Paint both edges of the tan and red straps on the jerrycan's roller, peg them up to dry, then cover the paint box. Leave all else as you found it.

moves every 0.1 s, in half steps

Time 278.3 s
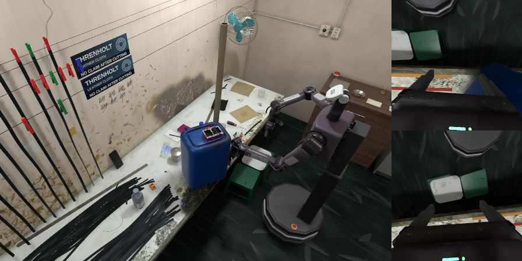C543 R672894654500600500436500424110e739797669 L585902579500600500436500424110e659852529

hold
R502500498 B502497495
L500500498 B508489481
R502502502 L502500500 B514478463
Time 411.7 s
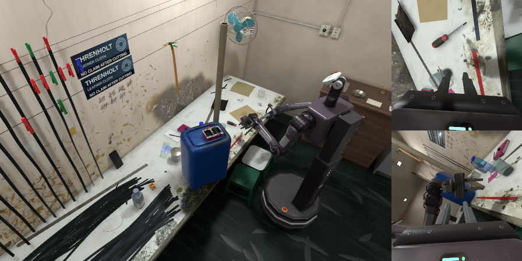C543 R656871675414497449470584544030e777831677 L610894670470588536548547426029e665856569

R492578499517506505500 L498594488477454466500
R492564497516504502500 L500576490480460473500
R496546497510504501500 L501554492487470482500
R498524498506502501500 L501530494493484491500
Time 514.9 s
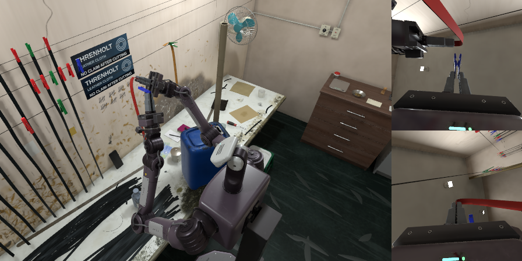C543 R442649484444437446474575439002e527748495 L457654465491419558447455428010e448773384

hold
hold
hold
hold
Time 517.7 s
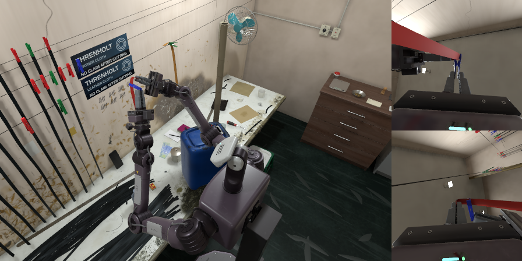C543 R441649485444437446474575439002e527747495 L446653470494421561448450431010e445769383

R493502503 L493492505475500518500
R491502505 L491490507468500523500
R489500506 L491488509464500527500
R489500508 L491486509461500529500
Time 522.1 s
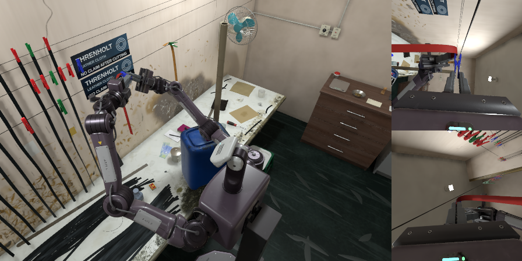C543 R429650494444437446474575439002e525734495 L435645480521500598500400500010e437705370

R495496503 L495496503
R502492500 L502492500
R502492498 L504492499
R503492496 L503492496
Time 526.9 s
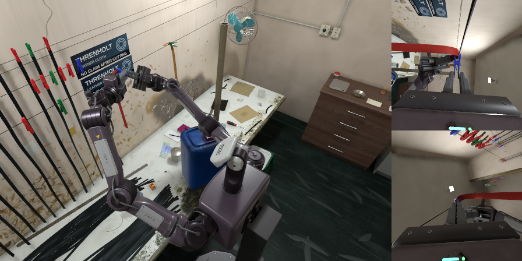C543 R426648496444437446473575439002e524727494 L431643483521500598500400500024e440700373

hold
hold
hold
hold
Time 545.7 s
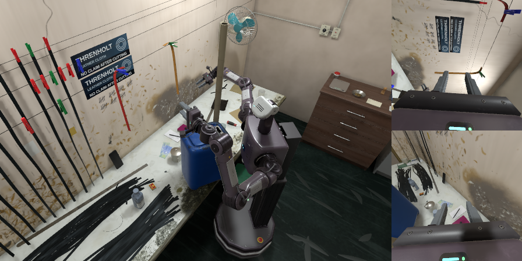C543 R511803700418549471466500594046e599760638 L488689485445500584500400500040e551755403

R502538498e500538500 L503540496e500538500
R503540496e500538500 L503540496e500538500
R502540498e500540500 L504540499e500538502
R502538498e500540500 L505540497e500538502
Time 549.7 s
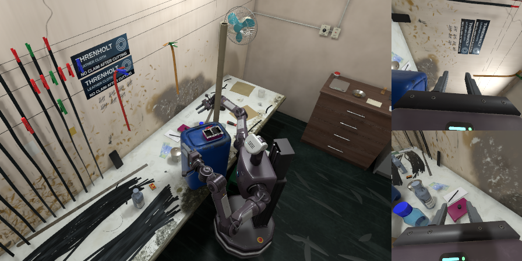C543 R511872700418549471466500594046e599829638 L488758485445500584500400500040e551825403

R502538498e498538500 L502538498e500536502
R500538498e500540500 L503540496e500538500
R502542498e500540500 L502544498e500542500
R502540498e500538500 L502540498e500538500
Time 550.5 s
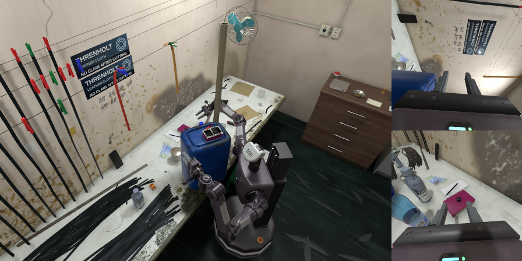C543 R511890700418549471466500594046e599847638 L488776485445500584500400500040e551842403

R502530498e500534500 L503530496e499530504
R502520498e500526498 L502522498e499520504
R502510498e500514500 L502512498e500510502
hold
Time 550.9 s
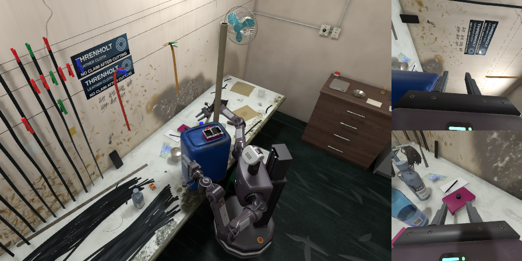C543 R511894700418549471466500594046e599853638 L488781485445500584500400500040e551847404

hold
hold
hold
hold
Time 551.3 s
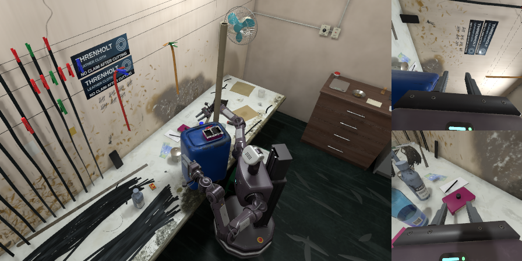C543 R511894700418549471466500594046e599853638 L488781485445500584500400500040e551847404

hold
hold
hold
hold
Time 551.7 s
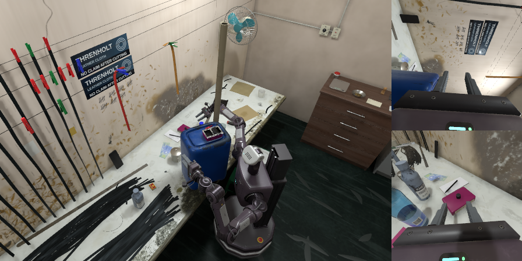C543 R511894700418549471466500594046e599853638 L488781485445500584500400500040e551847404

hold
R489510494
R475520490
R462530484
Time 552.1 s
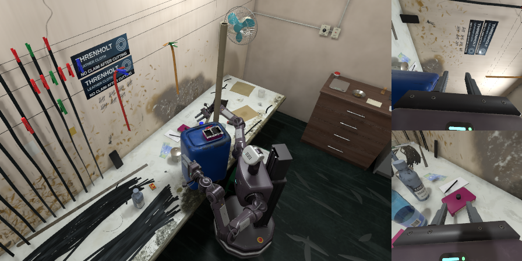C543 R508896699418549471466500594046e598854638 L488781485445500584500400500040e551847404

R454536483500502500500
R448542480
R446544480
R448542480502502500500
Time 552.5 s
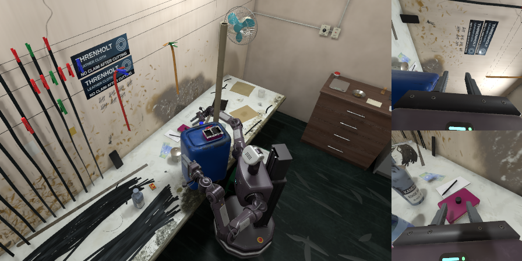C543 R497905695418549471467501594046e593858639 L488781485445500584500400500040e551847404

R452540483
R458534484500502502500
R464530486
R471524490
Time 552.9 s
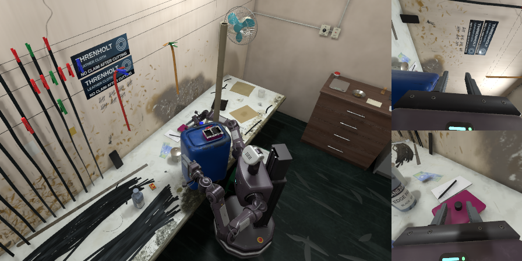C543 R487913692417549472468500595046e587862639 L488781485445500584500400500040e551847404

R479520491
R485514494
R489510494
hold
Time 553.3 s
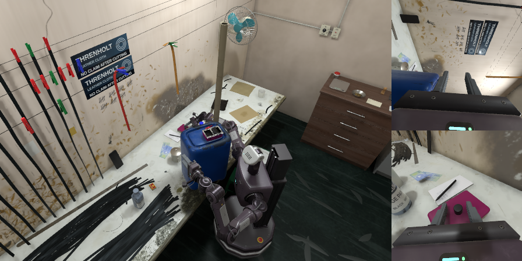C543 R483917690417549472468500595046e584865639 L488781485445500584500400500040e551847404

R500502498
hold
hold
hold
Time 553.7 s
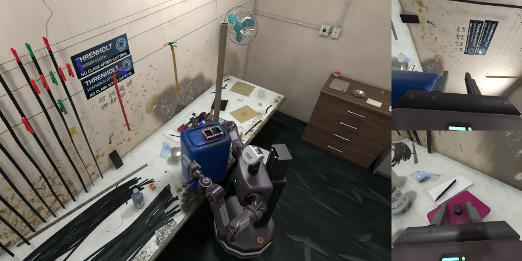C543 R482917690417549472468500595046e583865639 L488781485445500584500400500040e551847404

hold
hold
R502500498500500500460
R502500498500500500460
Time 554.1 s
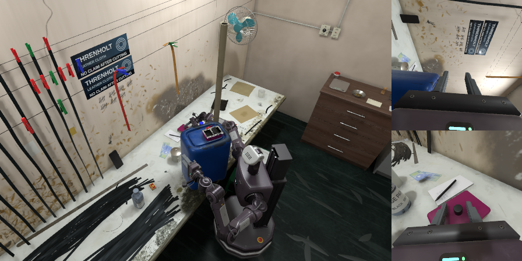C543 R482917690417549472468500595046e583865639 L488781485445500584500400500040e551847404

R502500498500500500460
hold
R502500498502500500460
R502500498502500500472
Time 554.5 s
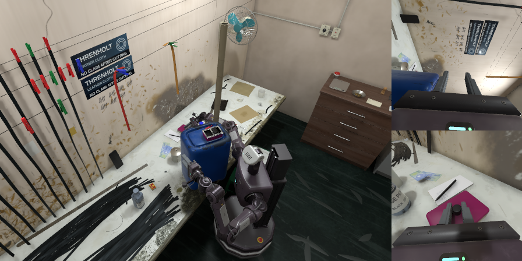C543 R483917690417549472468500595021e584865639 L488781485445500584500400500040e551847404

R502500498500500500500
hold
hold
hold
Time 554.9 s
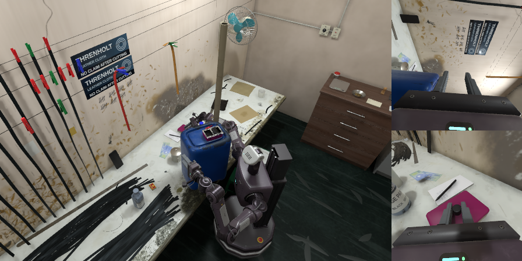C543 R483917690417549472468500595020e584865639 L488781485445500584500400500040e551847404

R502498500 L504500499
R502494500 L504496499
R502488498e500486500 L502488498e500488502
R502478498e500476500 L502482498e500480500
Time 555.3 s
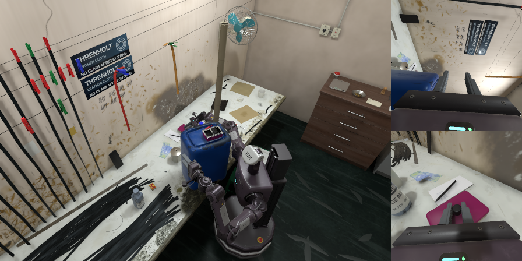C543 R482916690417549472468500595020e584863639 L488780485445500584500400500040e551846404

R502474498e500472500 L505476497e500474498
R502468498e500468500 L503470496e500468500
R500462498e500464500 L502464498e500462502
R502456500e500462500 L502460498e499458504
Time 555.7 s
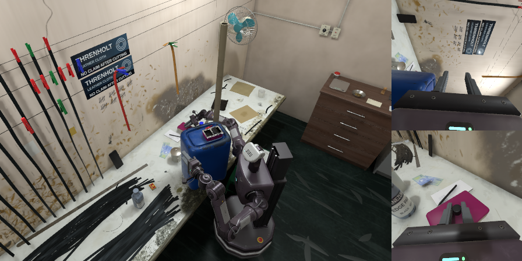C543 R482908690417549472468500595020e584856639 L488772485445500584500400500040e551839404

R502456500e502462500 L502458498e499458504
R502462498e502464500 L505462497e500462502
R502466498e500466500 L505468497e500466500
R502464498e500466500 L502468498e500466500
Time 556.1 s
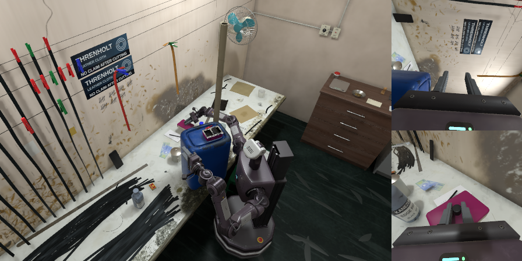C543 R482900690417549472468500595020e584848639 L489764485445500584500400500040e551830405

R502466498e500466500 L502468498e500466500
R502464498e500466500 L503466496e500464500
R502466498e500464500 L503466496e500464500
R502462498e500462500 L503464496e500462500
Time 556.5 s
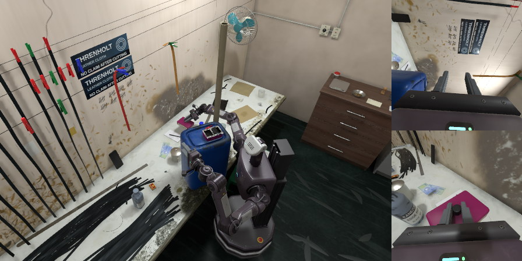C543 R482892690417549472468500595020e584840639 L488756485445500584500400500040e551822404

R502464498e500464500 L502466498e500464500
R502462498e500464500 L504466499e500464500
R502464498e500464500 L504466499e498464500
R502460500e500460500 L503462496e500460502
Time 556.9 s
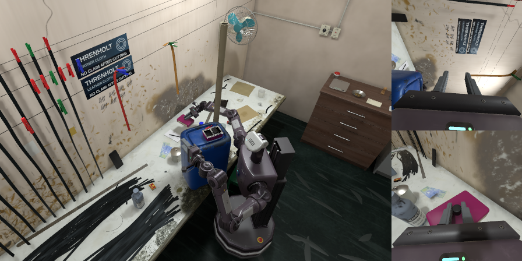C543 R483883690417549472468500595020e584832639 L488748485445500584500400500040e551814404

R502464498e500464500 L503464496e500464502
R503468496e500468500 L502468498e500466500
R500462498e498466500 L502468498e500466500
R502462498e500462500 L503466496e500464500
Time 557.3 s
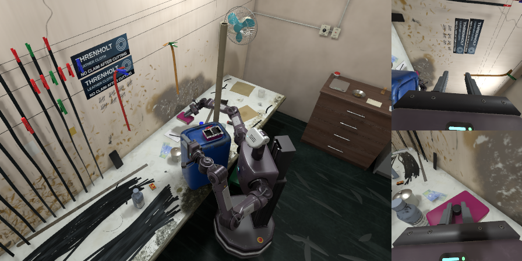C543 R482875690417549472468500595020e584824639 L488740485445500584500400500040e551806404

R504462499e500462500 L505464497e500462500
R502462498e500462500 L504462499e500460500
R502462498e500460500 L504462499e500460500
R502462498e500460500 L503462496e500462500
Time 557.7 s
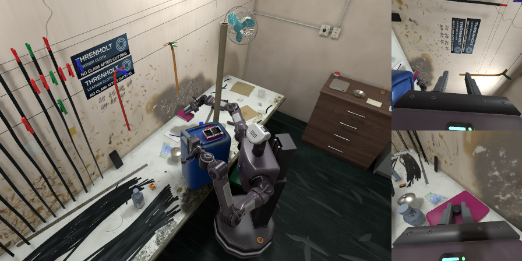C543 R482867690417549472468500595020e584816639 L488731485445500584500400500040e551797404

R502460498e500462500 L503464496e500462500
R502462498e500464500 L503464496e500462502
R502464498e500466500 L504466499e498464502
R502464498e500464500 L504466499e498464500
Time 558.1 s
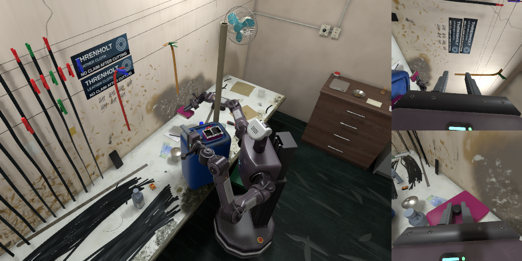C543 R483859690417549472468500595020e584807639 L488723485445500584500400500040e551789405

R502462498e500462500 L504466499e500464498
R502464498e500462500 L503464496e500462500
R502462498e500464500 L503464496e500462502
R502464498e502464500 L505464497e500464502
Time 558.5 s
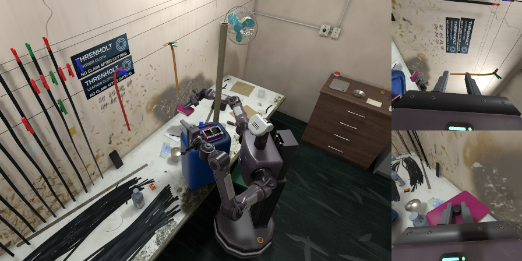C543 R482851690417549472468500595020e584799639 L488714485445500584500400500040e551781405

R502466498e502468500 L504470499e500468500
R505470497e500470500 L502472498e500470500
R502466498e500466500 L503468496e498466500
R502462498e500462500 L505462497e500462500
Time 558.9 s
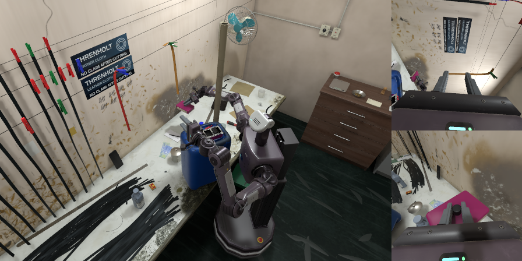C543 R482843690417549472468500595020e584792639 L488707485445500584500400500040e551774405

R504464499e500464500 L505466497e500464500
R502464498e500464500 L505466497e500464500
R503464496e500464500 L503466496e500464500
R503462496e500462500 L502464498e500462500
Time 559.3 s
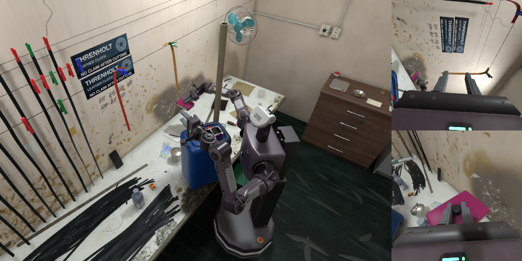C543 R482835690417549472468500595020e584784639 L488699485445500584500400500040e551766404

R502458498e500460500 L504462499e500460500
R504462499e500462500 L505464497e500462500
R504464499e500464500 L503464496e498464500
R502462498e500460500 L503464496e498462500
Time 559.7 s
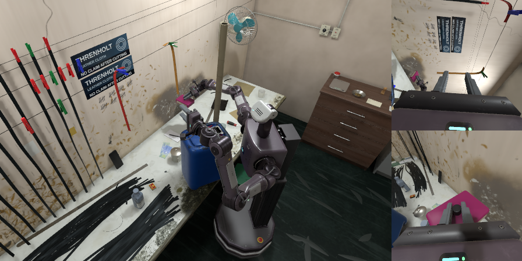C543 R483827690417549472468500595020e584775639 L488691485445500584500400500040e551757404

R502464498e498460500 L504466499e500462498
R503470496e498464500 L505470497e501468496
R503474496e498472500 L505476497e500474498
R502482498e500480500 L503482496e500480500
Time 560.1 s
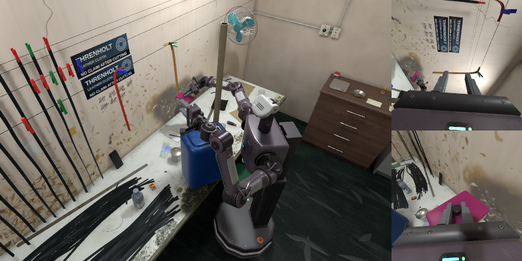C543 R482820690417549472468500595020e584767639 L488684485445500584500400500040e551750404

R502490498e500488500 L502490498
hold
hold
hold
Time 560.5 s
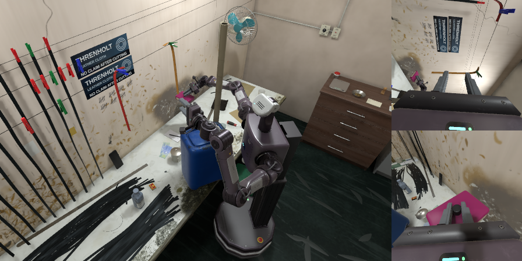C543 R482819690417549472468500595020e583766639 L488683485445500584500400500040e551749404

hold
hold
hold
L505500497
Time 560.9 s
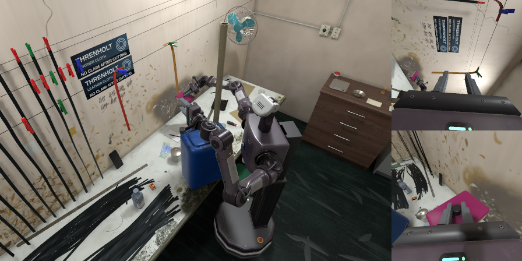C543 R482818690417549472468500595020e583766639 L488682485445500584500400500040e551749404

hold
hold
B499502495
B497507484
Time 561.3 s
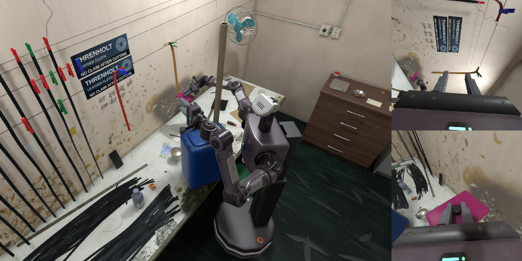C543 R483819691417549473469500595020e584766639 L488682485445500584500400500040e551749404

L505500497 B495513471
R507494497 B493519460
B491524449
B490528440
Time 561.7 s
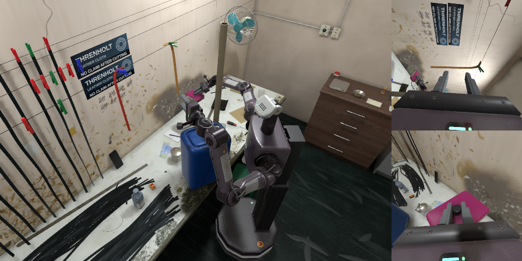C543 R509818698415549483480500598020e604766634 L490682493456500590500400500040e542749405

B489531434
B489533429
B489534426
B489534426
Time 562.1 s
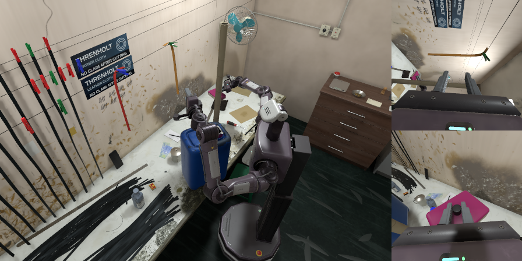C543 R559818703413549502502500600020e637766620 L495682507476500597500400500040e527749409

B488533429
B489531433
B490528439
B492524448
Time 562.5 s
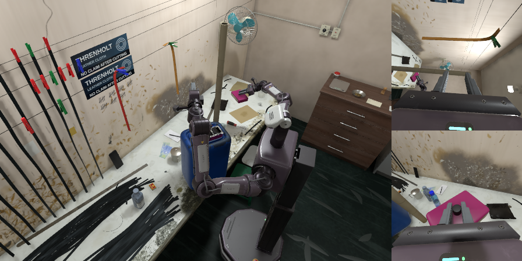C543 R606818697415549520523500597020e665766600 L503682518497500600500400500040e514748417

B493519458
B495513470
B497507482
B499503493
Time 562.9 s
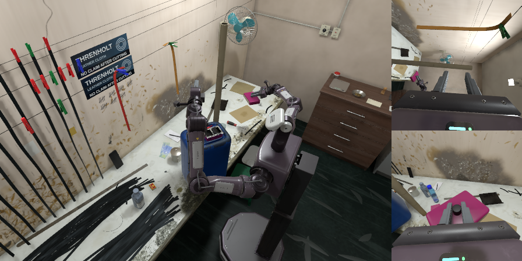C543 R627818690418549528532500595020e676766588 L507682523507500600500400500040e508749421

B498505497
B496511494
B494518488
B492525484
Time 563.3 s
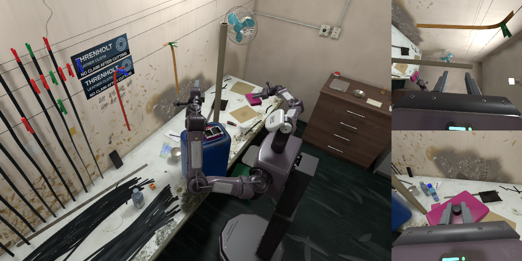C543 R631819687418549530534500594020e678766583 L508682522509500600500400500040e506749419

B490532480
B488538476
B487544472
B486549469
